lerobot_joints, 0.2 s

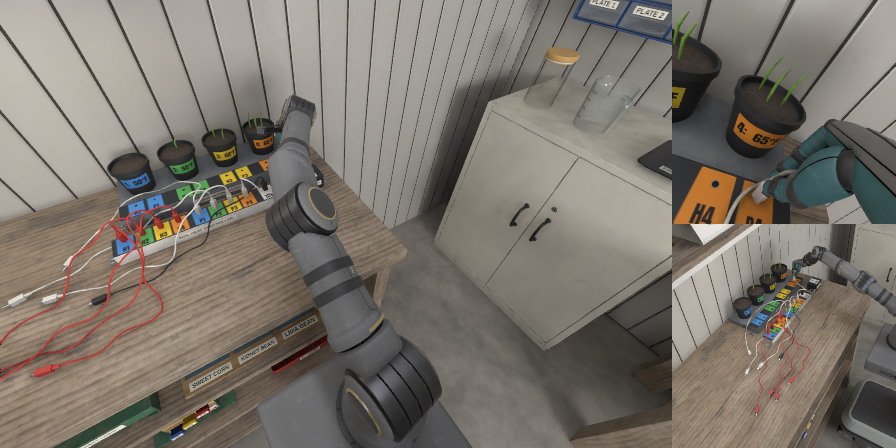R joints -8 60 -53 50 69 46 -16, 716 -111 76, 19 19 -96, 93 -34 12, 0, tips 14 34 105, 14 47 107, 5 37 55. Torso joints 482. Base. Head -30 49. Camera 3 120 571, 57 -34 -75, -51 -86 0
{"j1.pos": -8.3, "j2.pos": 59.6, "j3.pos": -52.7, "j4.pos": 49.8, "j5.pos": 68.7, "j6.pos": 46.0, "j7.pos": -16.5, "grip.pos": 0, "thumb_x.pos": 14.4, "thumb_y.pos": 33.6, "thumb_z.pos": 104.8, "index_x.pos": 14.0, "index_y.pos": 47.2, "index_z.pos": 106.6, "middle_x.pos": 5.1, "middle_y.pos": 37.5, "middle_z.pos": 54.6, "t1.pos": 481.6, "forward.pos": 0.0, "left.pos": 0.0, "turn_left.pos": 0.0, "pan.pos": -30.5, "tilt.pos": 48.7}

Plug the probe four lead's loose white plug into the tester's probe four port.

{"j1.pos": -8.0, "j2.pos": 61.1, "j3.pos": -52.6, "j4.pos": 49.0, "j5.pos": 69.1, "j6.pos": 45.7, "j7.pos": -16.3, "grip.pos": 0, "thumb_x.pos": 13.2, "thumb_y.pos": 42.9, "thumb_z.pos": 101.8, "index_x.pos": 15.5, "index_y.pos": 35.0, "index_z.pos": 102.7, "middle_x.pos": 5.1, "middle_y.pos": 37.5, "middle_z.pos": 54.5, "t1.pos": 480.5, "forward.pos": 0.0, "left.pos": -0.1, "turn_left.pos": 0.0, "pan.pos": -30.4, "tilt.pos": 48.7}
